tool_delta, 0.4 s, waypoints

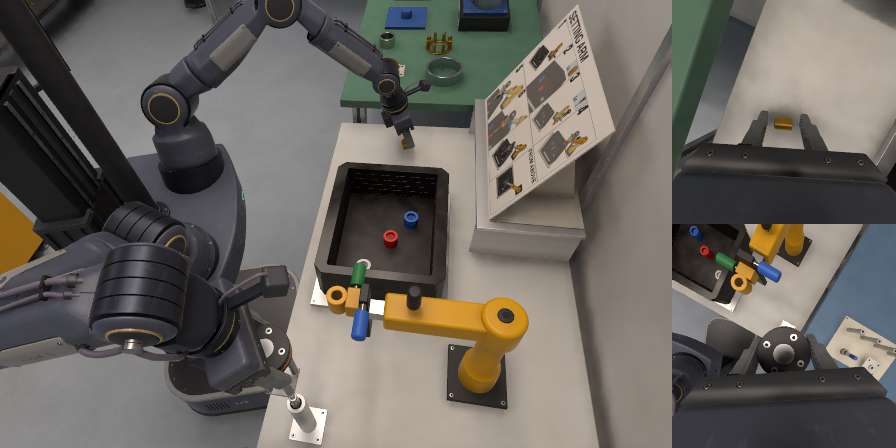R -130 521 202, 27 95 12, 40 0 -91, 64. L 129 851 954, 29 96 5, 15 1 -99, 45. Base. Camera 884, -7 79 61, 100 9 0

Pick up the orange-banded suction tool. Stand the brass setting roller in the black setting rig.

R500500499500500500490 L505503489511503474500 B500500500
